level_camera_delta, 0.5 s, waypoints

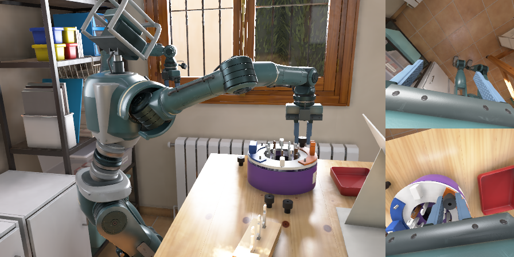R 352 345 1049, 1 100 -2, 98 -1 -22, 25. L -111 279 1650, 0 100 0, 48 0 -88, 110. Base. Camera 465, -1 27 96, 100 3 0

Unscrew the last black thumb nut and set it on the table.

R500500499500375503494 L500500500 B500500500
